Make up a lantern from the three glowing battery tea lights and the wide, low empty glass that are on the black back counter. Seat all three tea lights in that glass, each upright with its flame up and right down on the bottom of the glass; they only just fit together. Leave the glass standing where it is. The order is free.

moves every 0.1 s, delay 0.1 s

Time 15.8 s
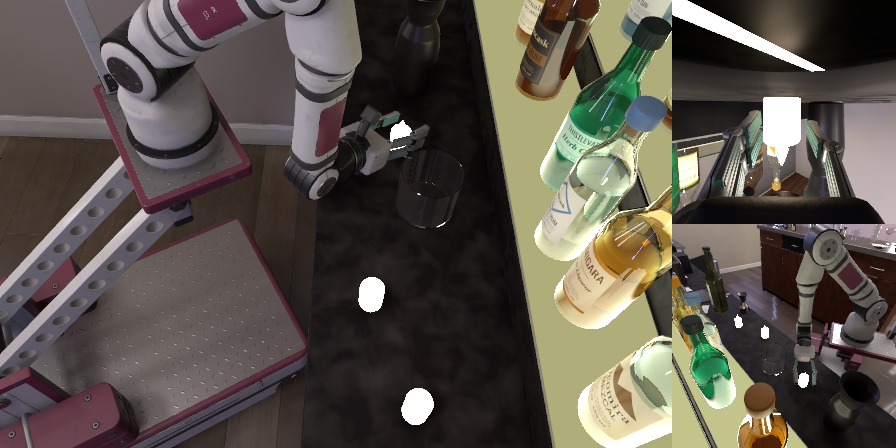C556 R535685424568532566431501572057e491577390

R497489499486497511500
R497488499486497511500
R497485498486497511500
R497484498487497510500
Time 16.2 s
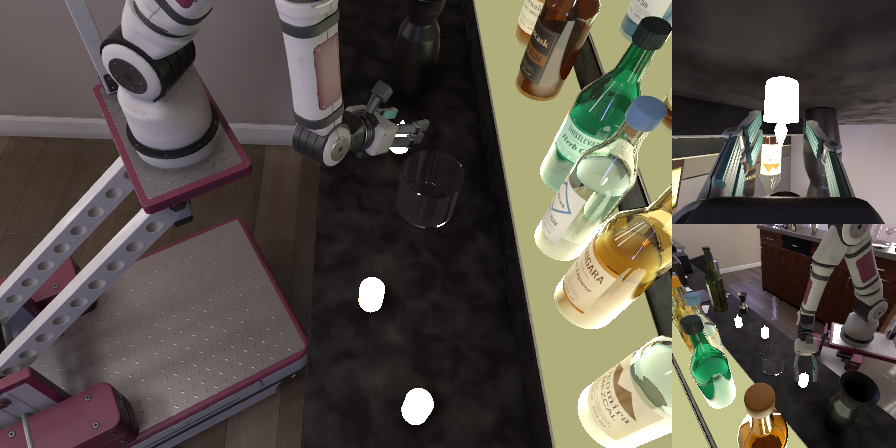C556 R534679423558555560427503568057e478561403

R496484499487497510500
R496484499487497511500
R497483499486496511500
R498483499486496511500
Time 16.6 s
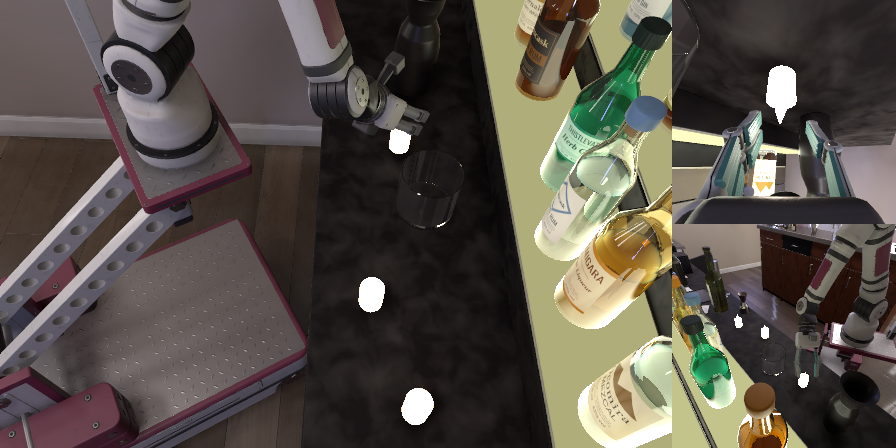C556 R533673423545574550423504564057e464552414

R499483499486497510500
R500484500486498510500
R501485501487497511500
R502488502487497511500
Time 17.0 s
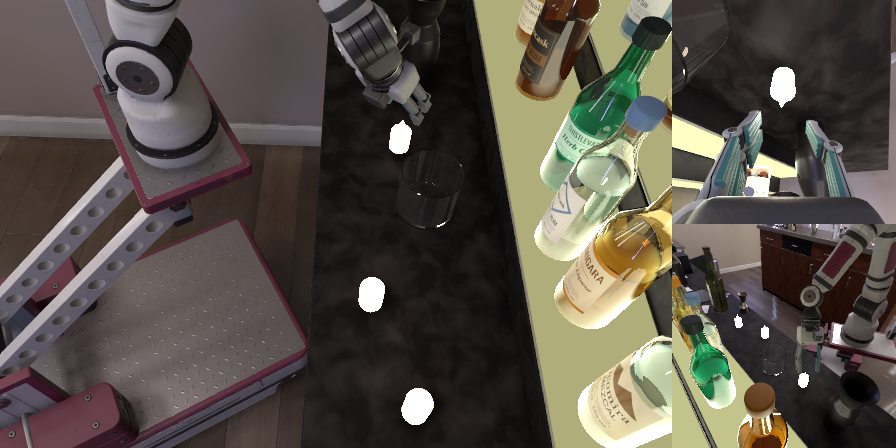C556 R534666423530589535420504559057e456549421

R503494504486497511500
R503498505486497511482
R503502504487498511500
R502503502487498511500
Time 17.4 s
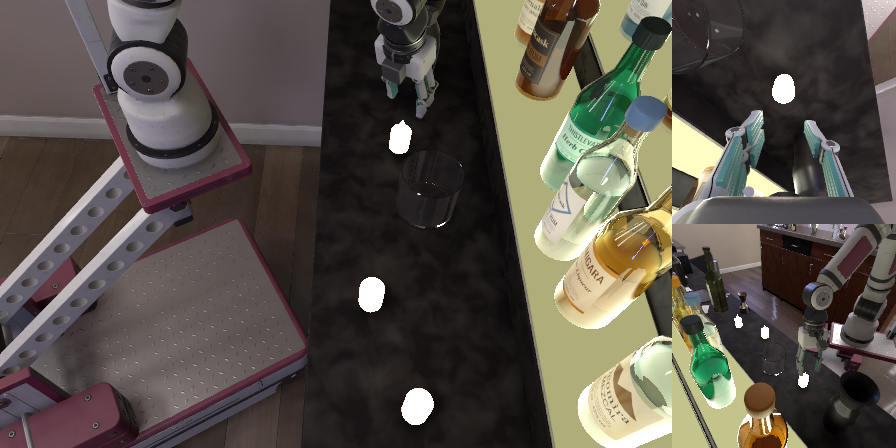C556 R536665425514598517417502555039e459550427

R501504501486497511500
R500502500487497510500
R500500500492498506500
hold
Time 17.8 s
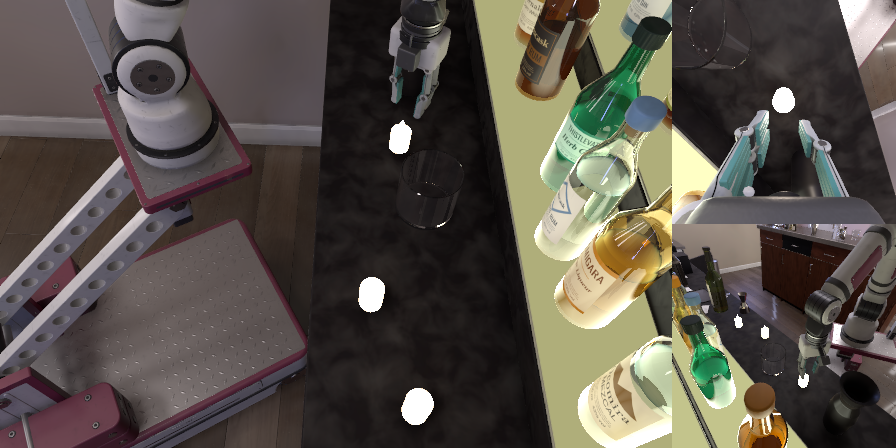C556 R536666425500600501415500552039e465552432

R499499499
hold
hold
hold
R497504497500501499485
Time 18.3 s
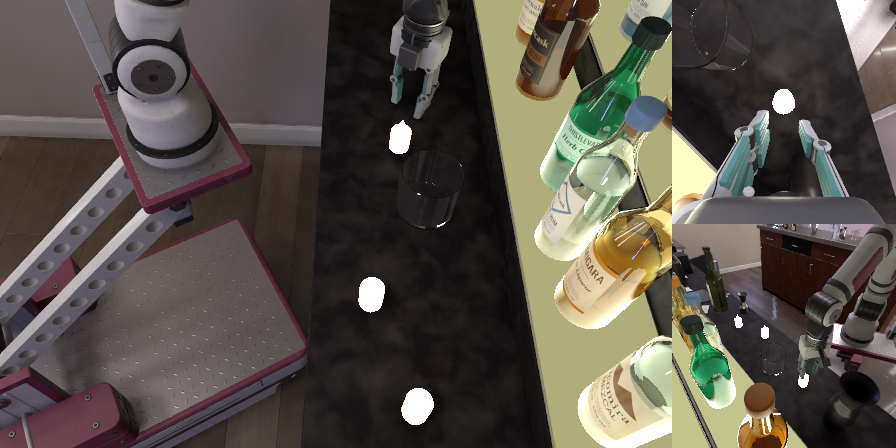C556 R536666425500600500414500552039e466553433

R496511494
R497518494
R498523496
R498521498
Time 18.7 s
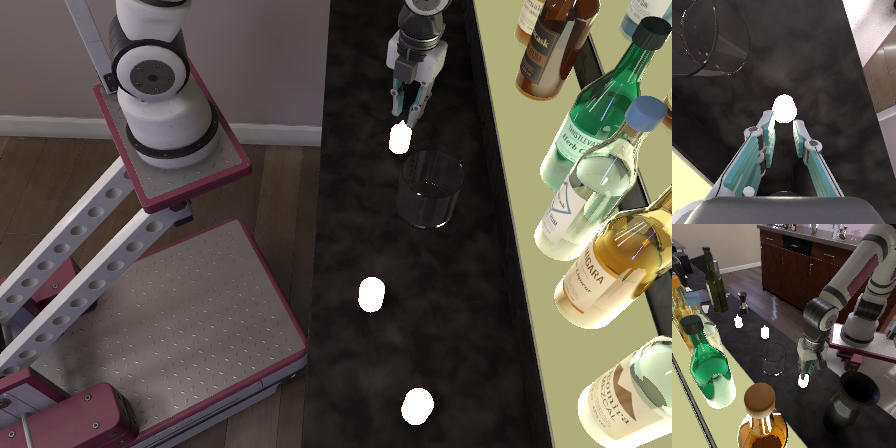C556 R535674423500600500415500552024e469554433

R498516499
R499509500
R499504500
R499501500500500500490
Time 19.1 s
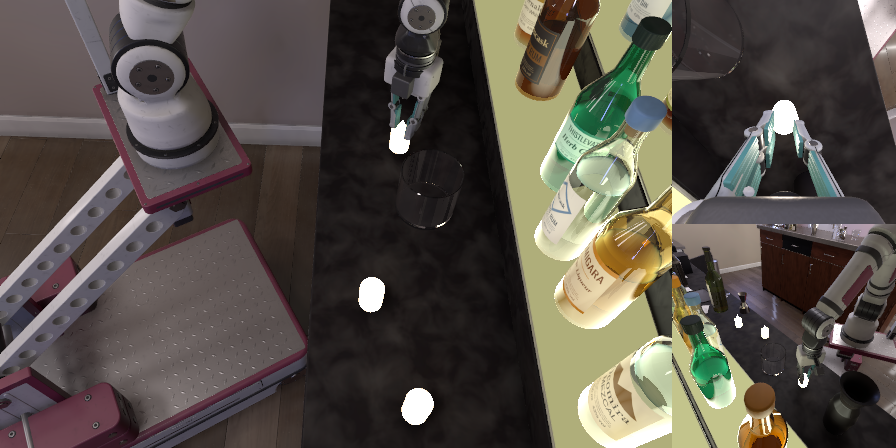C556 R535679423501600500415501552024e472556434

R499501500500500500490
R499501500500500500490
R500501500500500500495
hold
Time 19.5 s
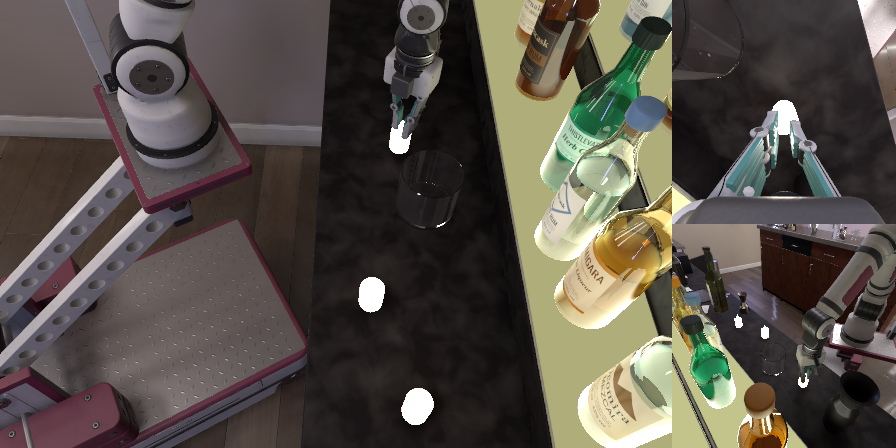C556 R535679423500600500415501552014e472556434

R500501500501500500496
R499499500501500500505
R499493500
R499483499500499500500
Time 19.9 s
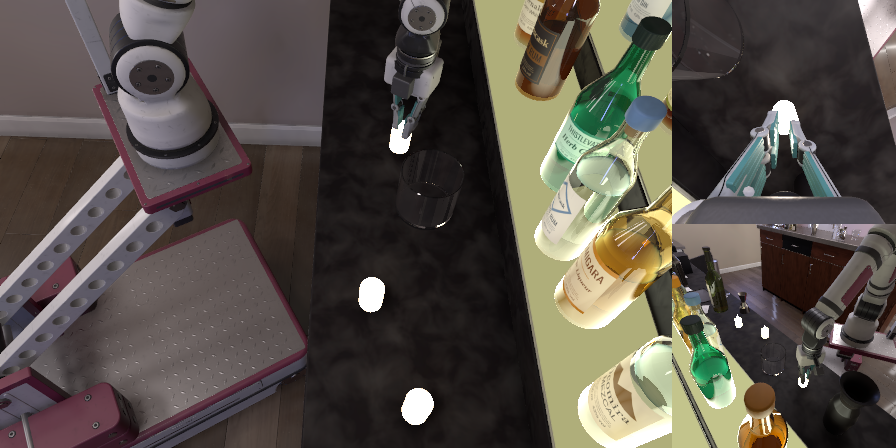C556 R535679423500600500415500552013e472556433

R500468495500496500500
R501459491500492500500
R502457481500488500500
R503460471500485500500
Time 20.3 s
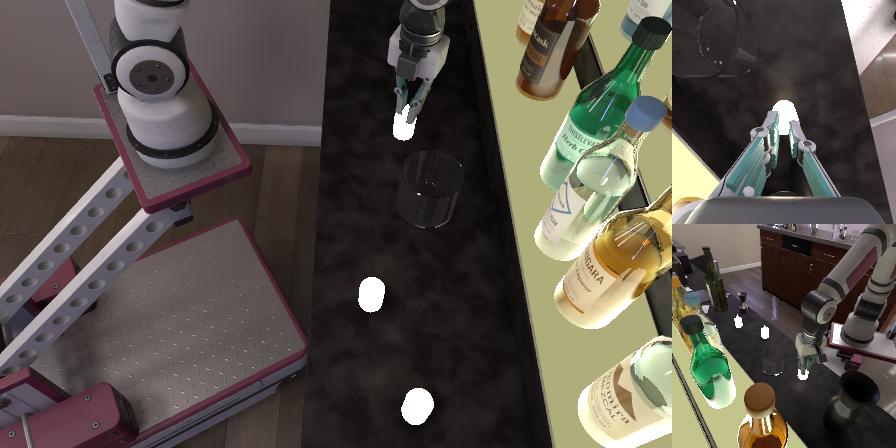C556 R535665420500600500411500545013e465552432

R505466463500484500500
R506473458500484500500
R506479453500483500500
R506484452500483500500
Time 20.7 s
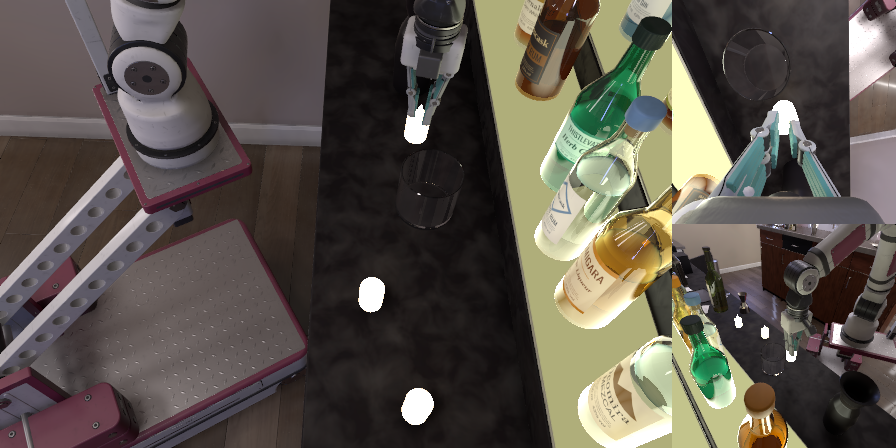C556 R538651400500600501402500518013e462551424

R506490454500483500500
R505495459499484500500
R503504471499487500500
R501510485500490500500
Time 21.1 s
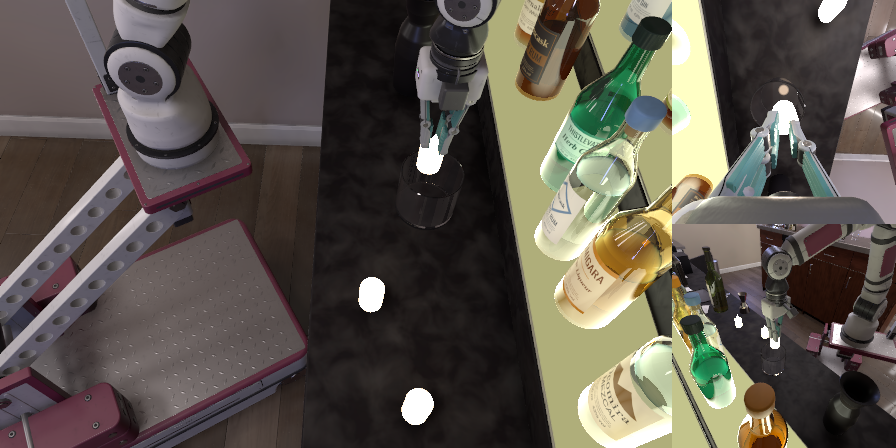C556 R540649383500600501400500495013e467553418

R500508495500494499500
hold
hold
hold
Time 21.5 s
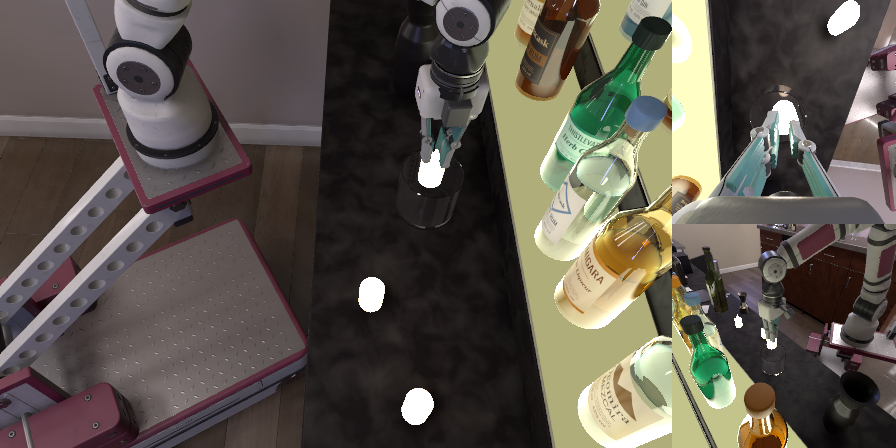C556 R540652382500600501400501490013e468554418

R499502499499500501500
R499508499
R499516499
R498522499
R499526500
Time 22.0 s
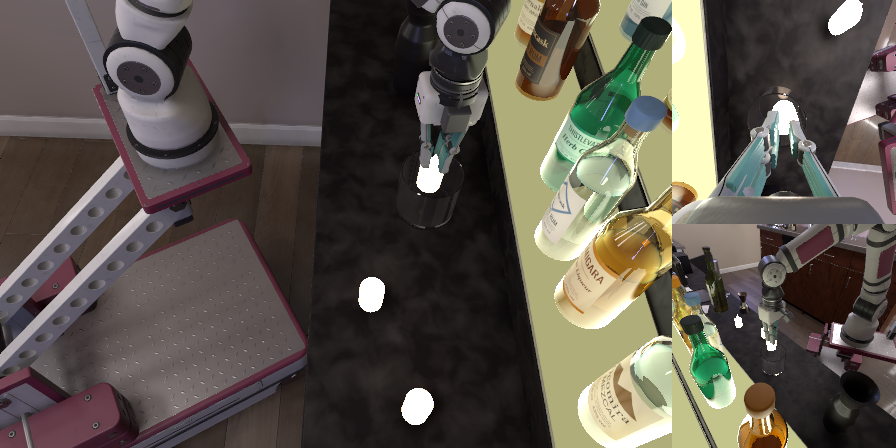C556 R540656381499600500401499490013e470555417

R499528500
R499527501
R499524500
R499519500
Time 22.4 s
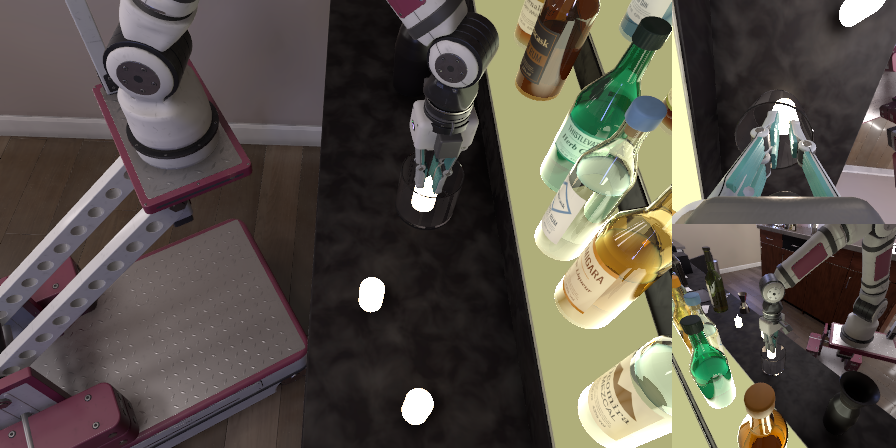C556 R540670381499600500401499490013e477559416

R499515500
R499508501
R499503501
R499501500
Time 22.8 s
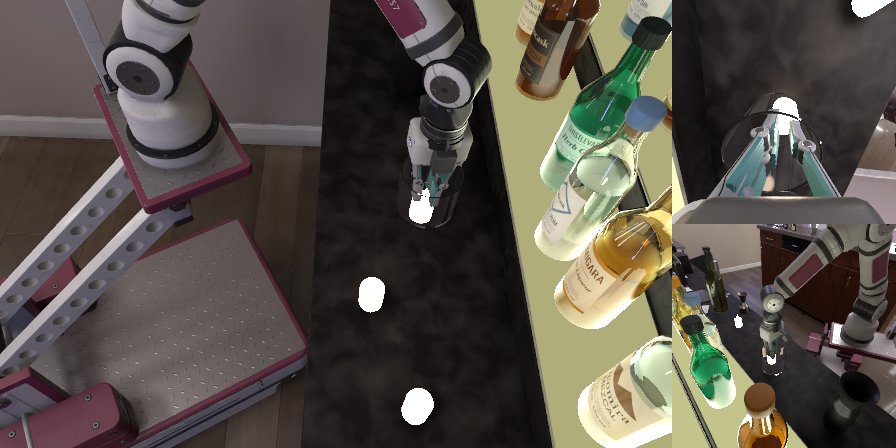C556 R540676381500600500401500490013e480560416

hold
hold
R499501500500500500510
R499501500500500500505
hold
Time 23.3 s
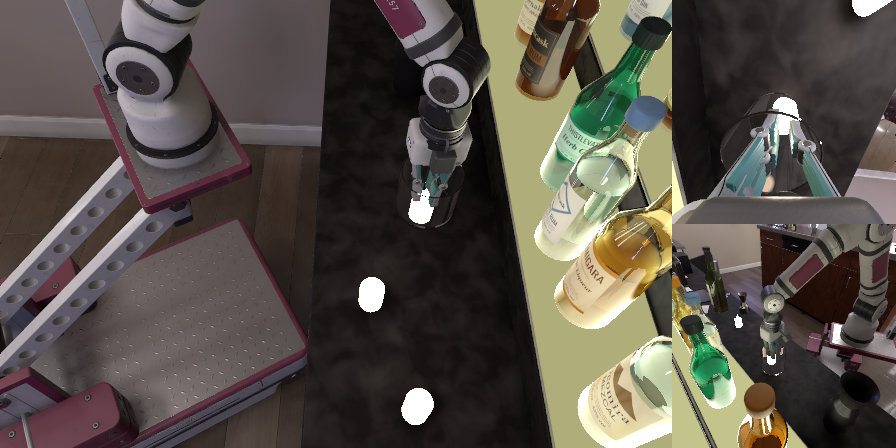C556 R540676381500600499401500490013e480560416

R499501500
hold
hold
R499496500
R499487500
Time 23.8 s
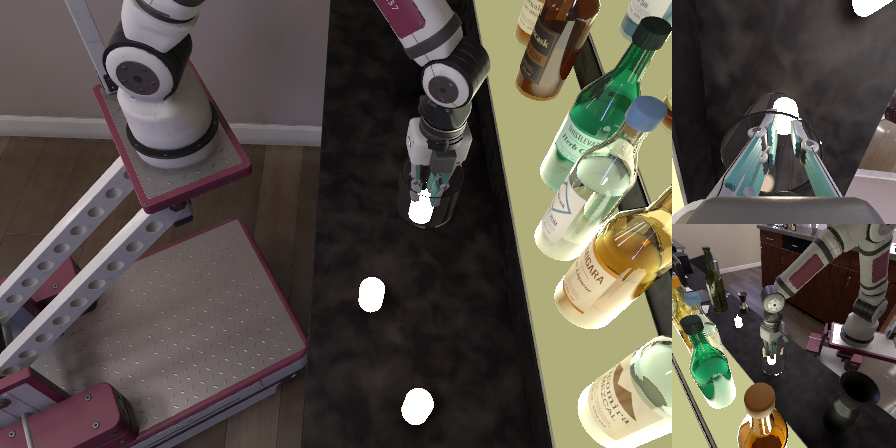C556 R540676381500600499401500490018e479560416

R499473499
R498460497
R493460487501500500520
R484472469
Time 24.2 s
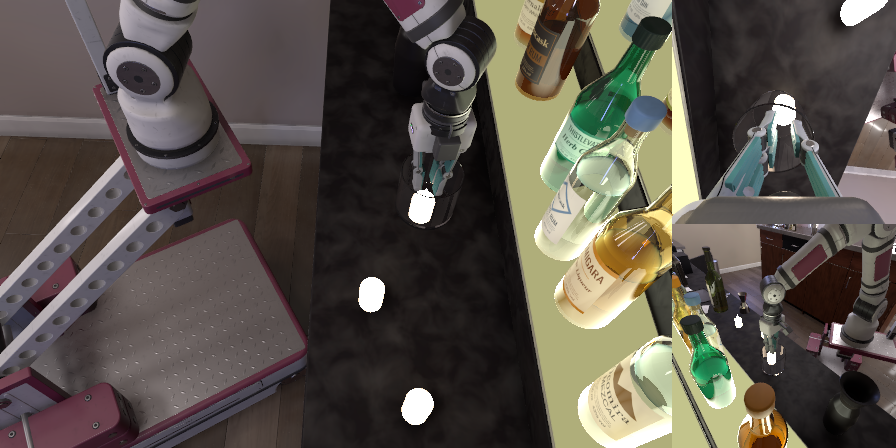C556 R540664380500600500401500490018e473556416

R477485456
R475495453
R475499452
R475501452e497502478
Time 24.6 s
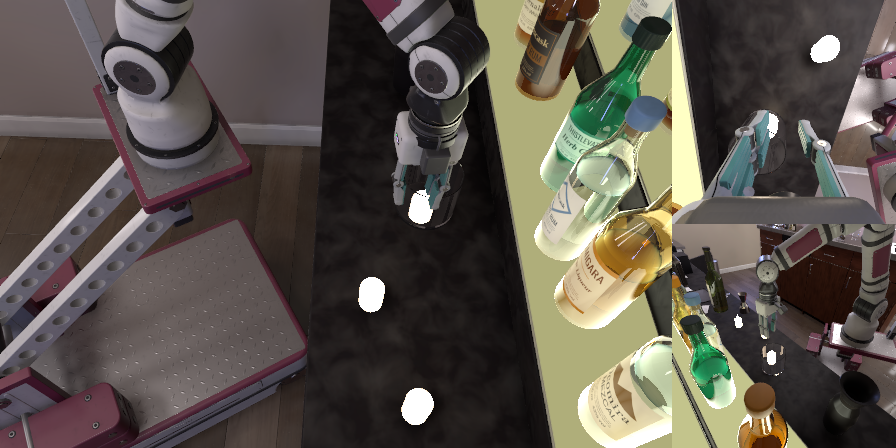C556 R531658364500600500401500490038e470555411

R476504454
R477507456
R481510465
R489513480
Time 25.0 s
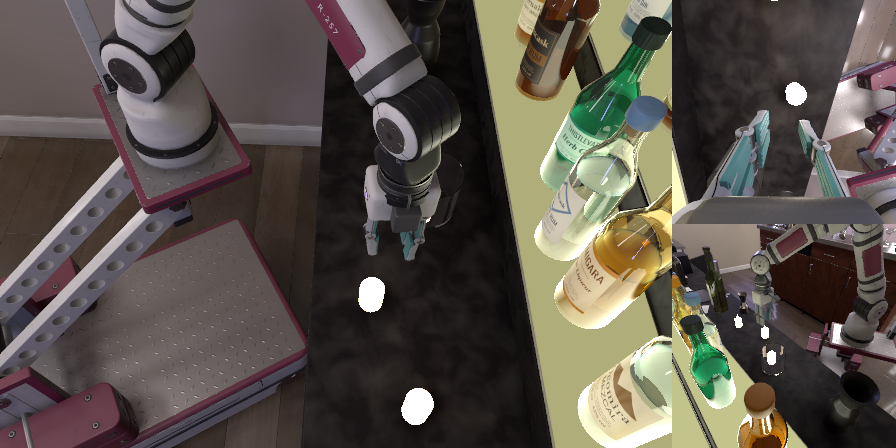C556 R520661341500600501400500490038e470558399

R495511492
R498505498
hold
hold
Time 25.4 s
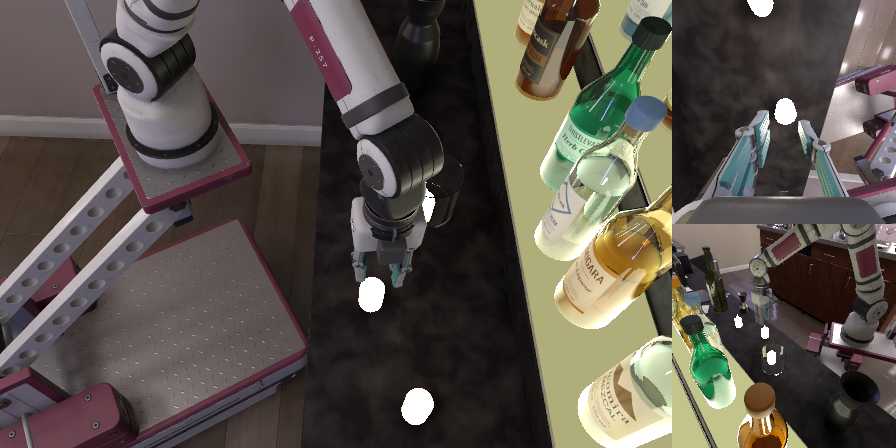C556 R518666338499600500401500490038e471559398

hold
hold
R498504500500500499486
R497512500
R498519500
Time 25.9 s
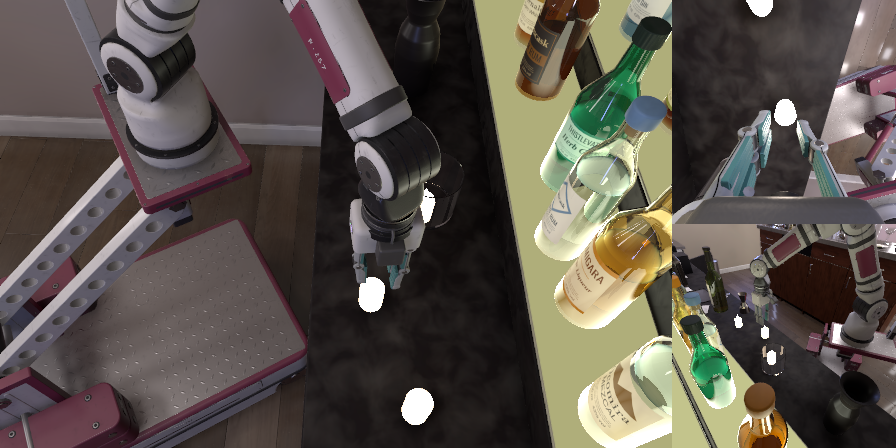C556 R517668338500600500400500490024e472560397

R499522500
R499520500
R499514500
R499508501
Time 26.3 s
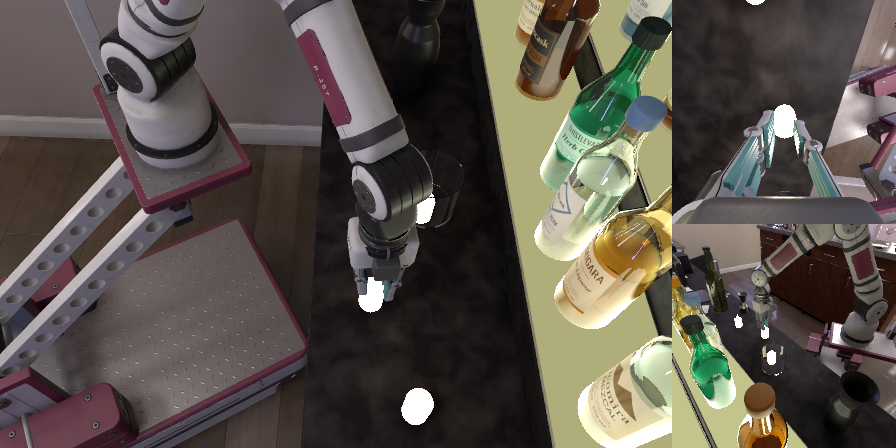C556 R517677338500600500401500490024e475562395

R499503500499501499500
hold
R499500500500500500500
R499500500500500500486
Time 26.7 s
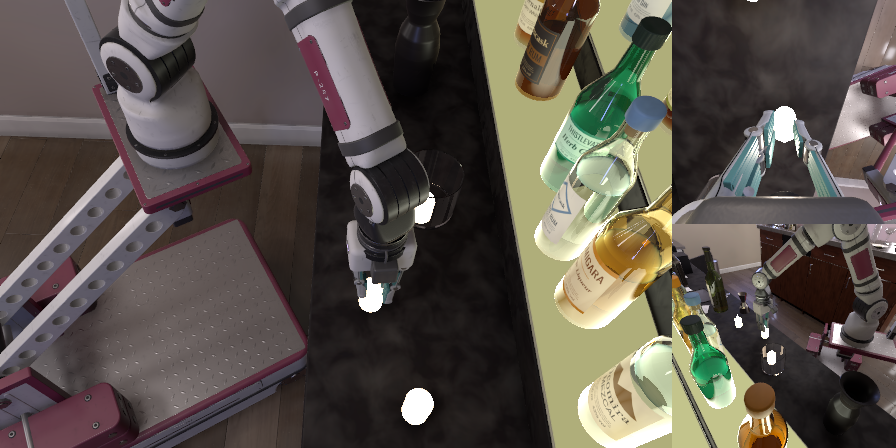C556 R517678337501600500400501491024e476563394

hold
hold
hold
R499495501
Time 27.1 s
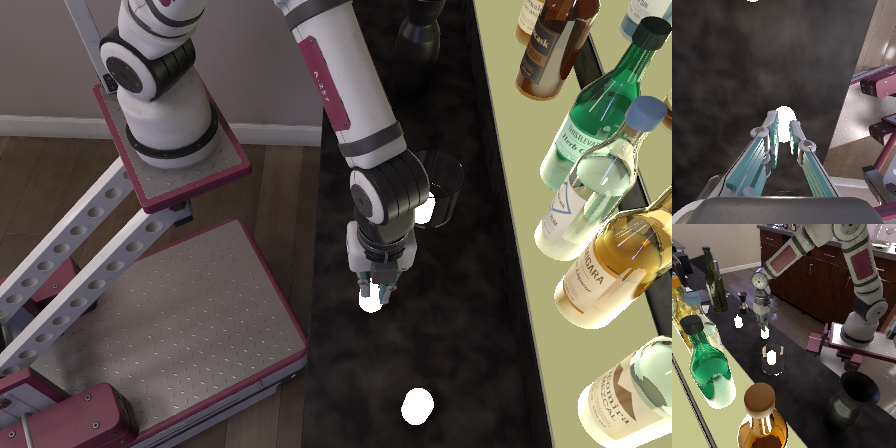C556 R517678337501600500400501491013e476563394

R500488502500500500496
R502477506
R505469515
R509466525
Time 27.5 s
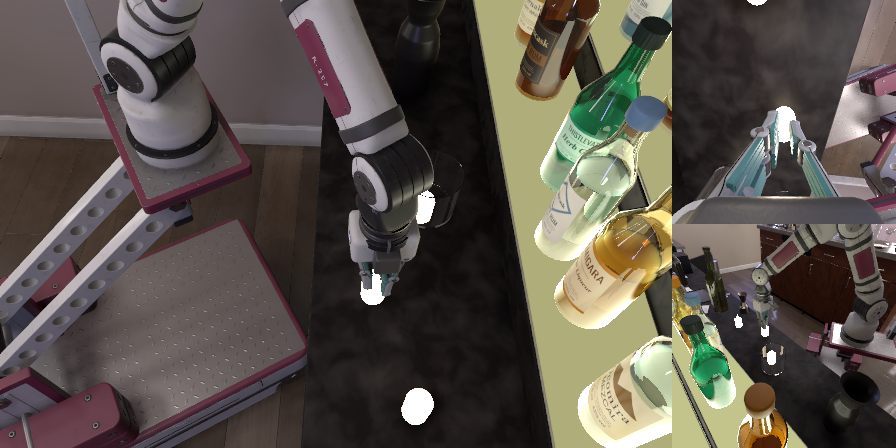C556 R518672339501600500400501491013e474561396

R513468533
R515471538
R516474539
R516477540
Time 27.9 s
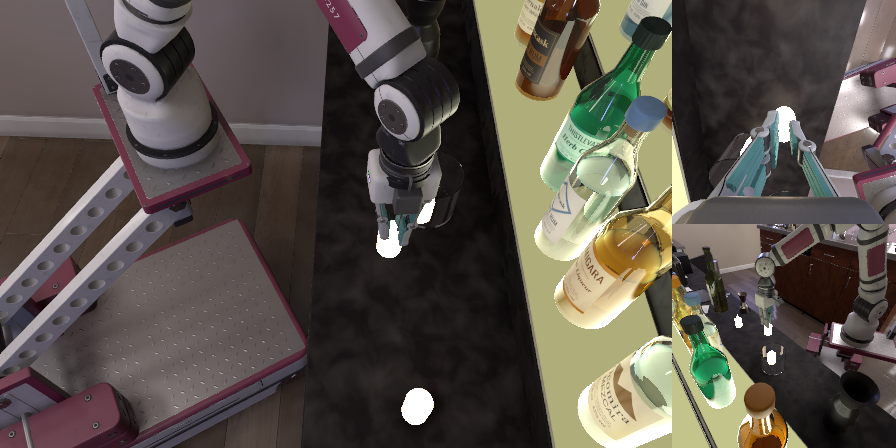C556 R525658356501600499400501491013e467554409

R516479541
R517480543
R517481543
R517485541
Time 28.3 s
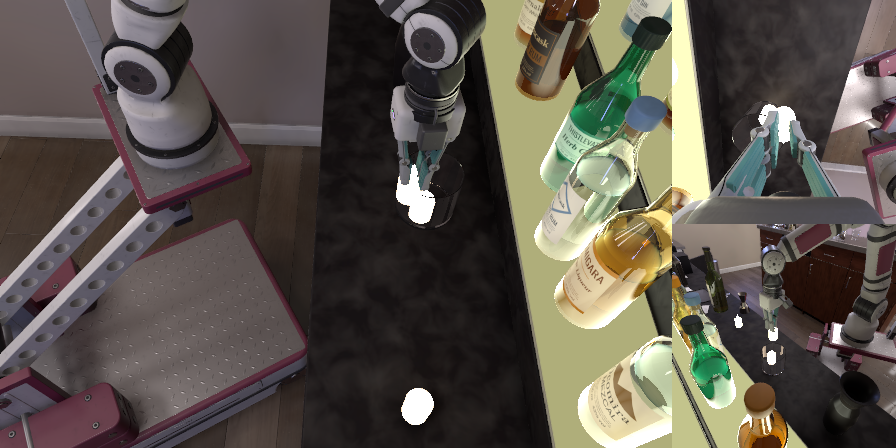C556 R532650372501600499400501491013e464552415

R516491541
R512500531
R507507518
R503509507
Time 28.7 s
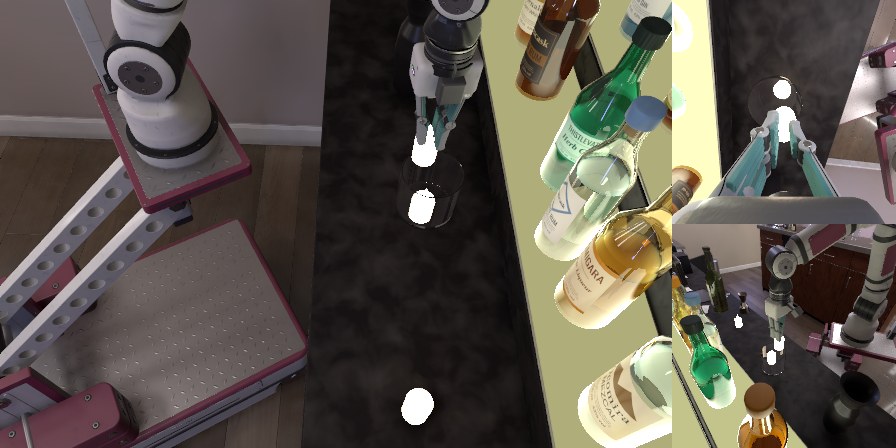C556 R539649388501600500400501491013e464552420

hold
R499499501
R499498500
hold
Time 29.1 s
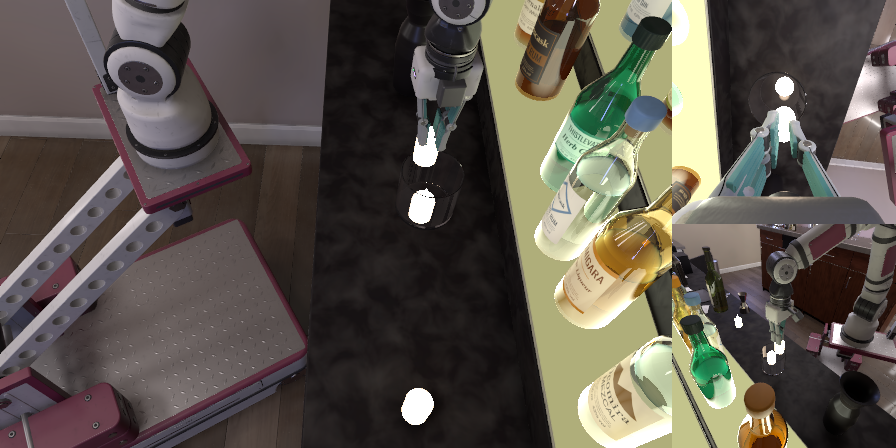C556 R539651389501600500400501491013e465552420

hold
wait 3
R499503499500499501500
R499508499
R499516500
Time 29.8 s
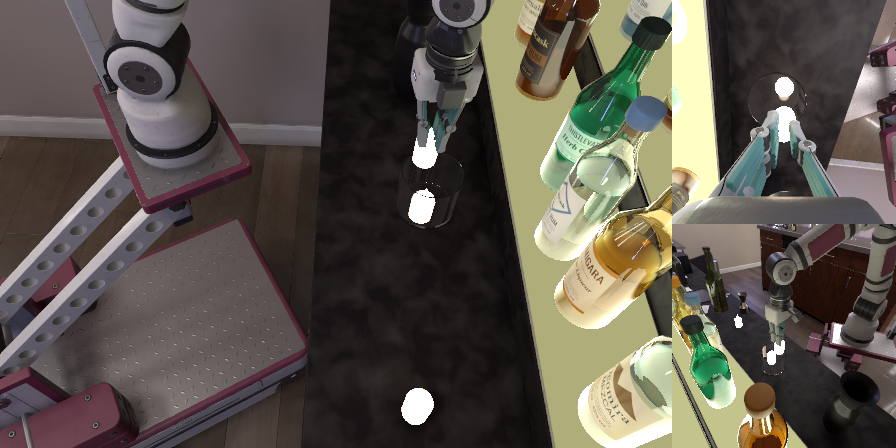C556 R539653389500600500400500490013e467553420

R499522500
R499527500
R499528500
R499527501
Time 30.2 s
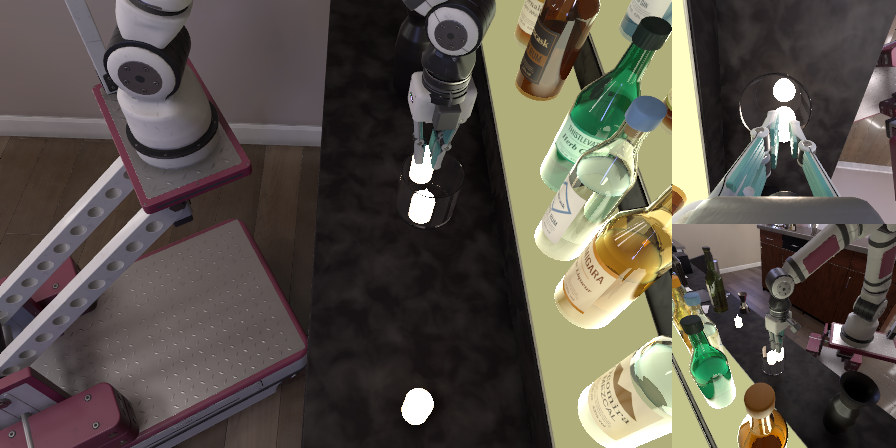C556 R539665389500600500401500490013e472555419

R499525500
R499519500
R499513500
R499508500
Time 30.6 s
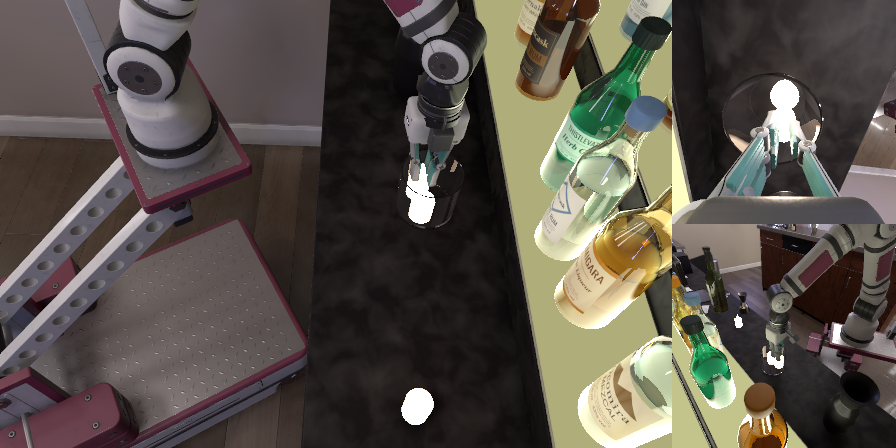C556 R539674389500600500401500490013e477558419

R499504500
R499501500
hold
hold
R499500500500500501510
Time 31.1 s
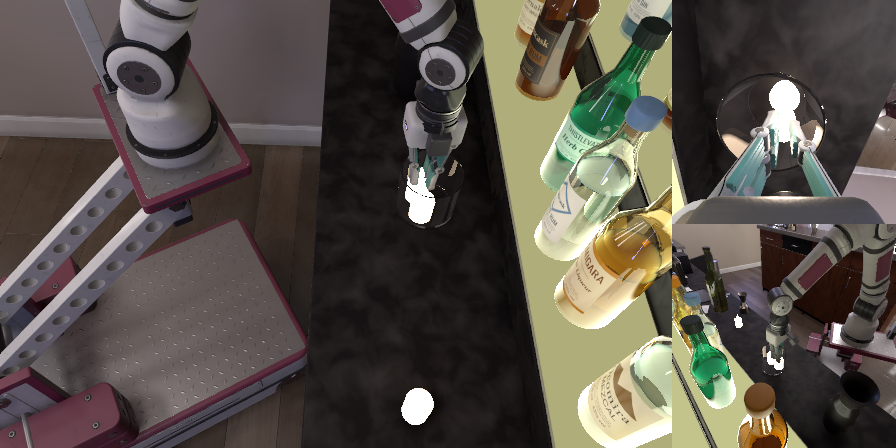C556 R539675389500600500401500490013e477558419

R499500500500500501505
R499500500500500500500
hold
R499496500
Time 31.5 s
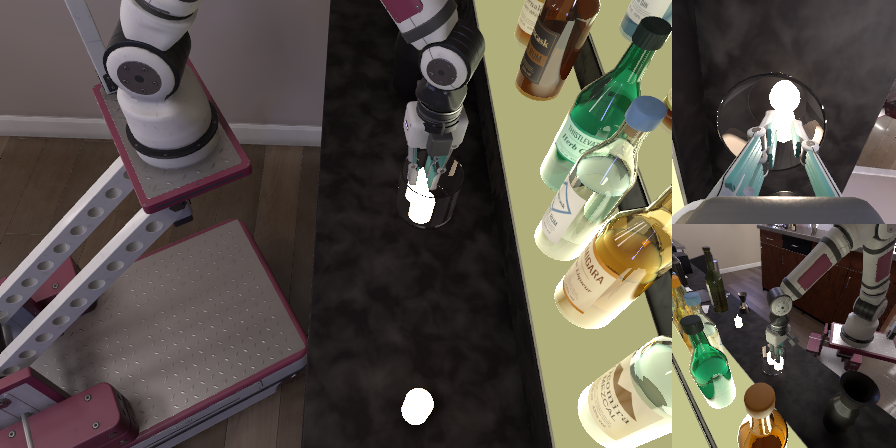C556 R539675389500600500401500490018e477558419

R499488500
R499475498
R498463496
R497464484500498500520
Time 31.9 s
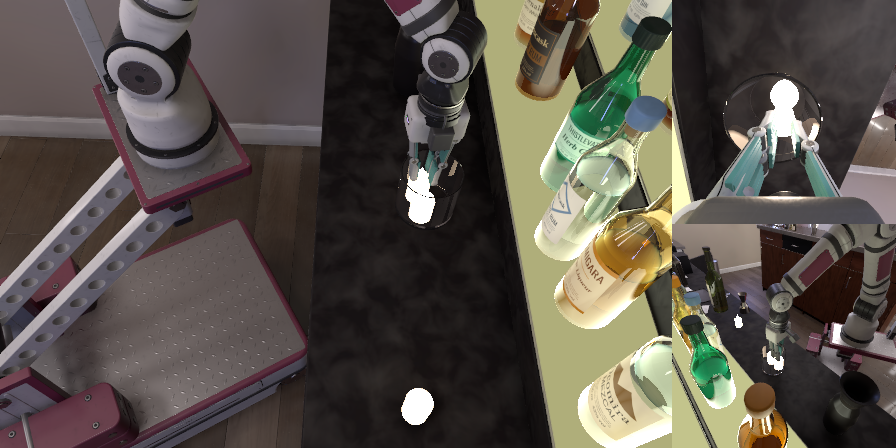C556 R539668388500600500401500490018e472556419

R497475466500494500500
R496487453500490500500
R495493450500487500500
R494496450500485500500e506507474
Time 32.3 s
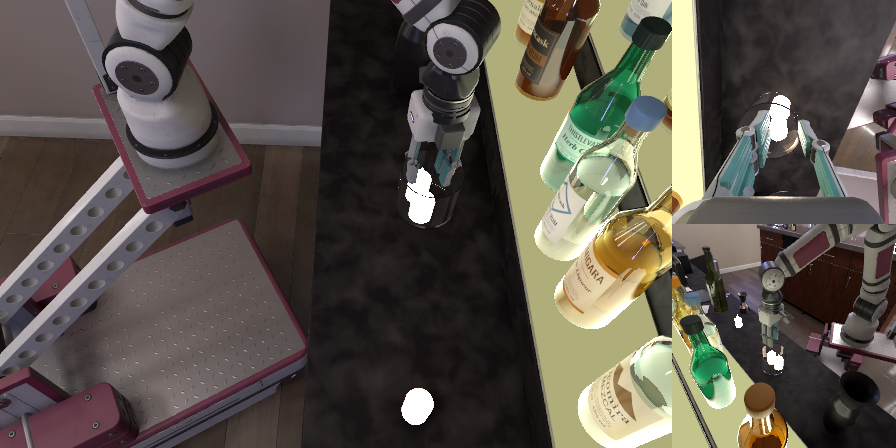C556 R538659375500600500402500481038e471555415

R494497448500483500500e506509472
R495498448500483500500e507510472
R495499449500484500500
R494499448500484500500
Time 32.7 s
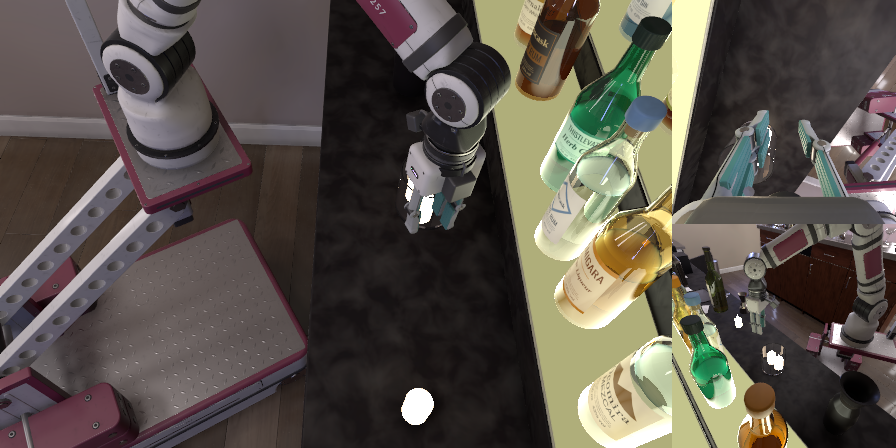C556 R536658350499600500410500456038e475560400

R495499448499483500500
R495499449499484499500
R495500450500484499500
R494501450500484500500
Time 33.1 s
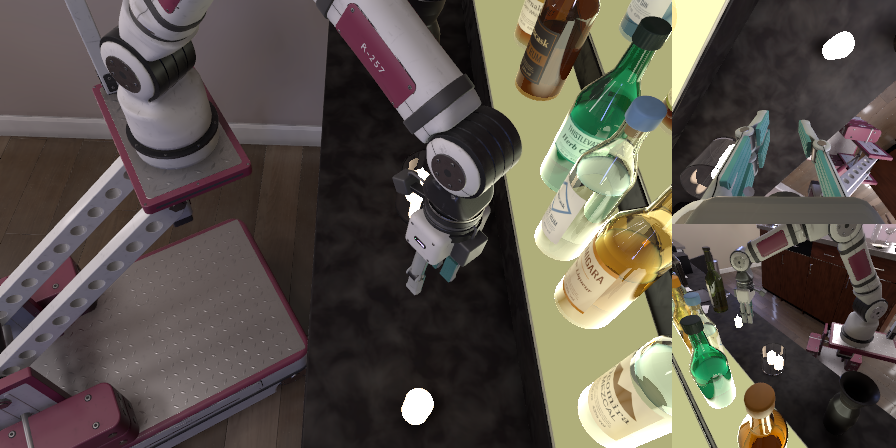C556 R533659327499600500424500435038e478568386

R494502450499484500500
R495503450499484499500
R495506453500484499500
R495509463500485499500
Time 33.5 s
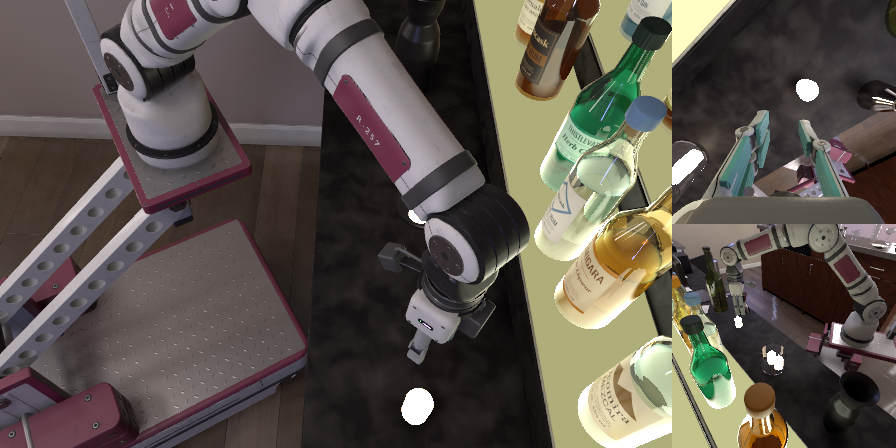C556 R531661305499600500443500418038e479579371

R497511479499488499500
R499508490499493500500
R500503497499497500500
hold
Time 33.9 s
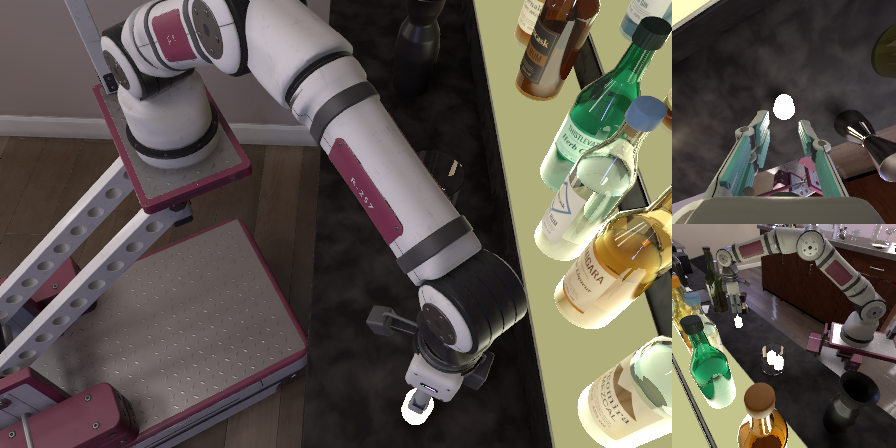C556 R530665296499600500456500410038e480584366

hold
R499498501
hold
hold
R499498502
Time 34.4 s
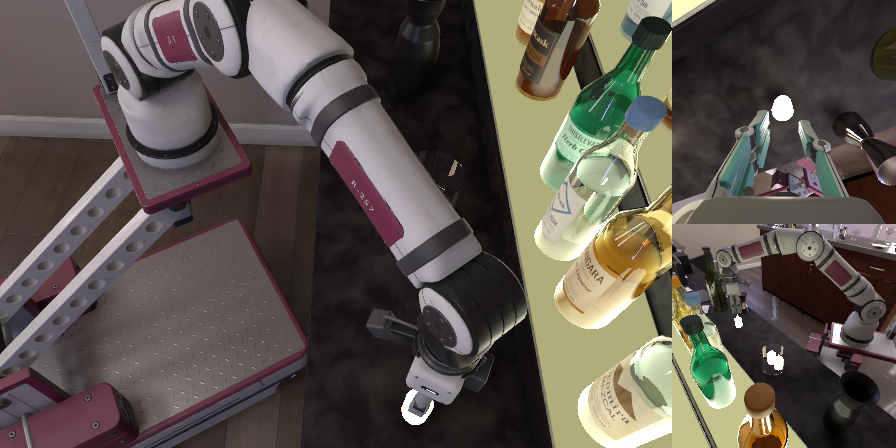C556 R530665296499600500456499410038e479584366

hold
hold
hold
R498504501500500499486
R497511502
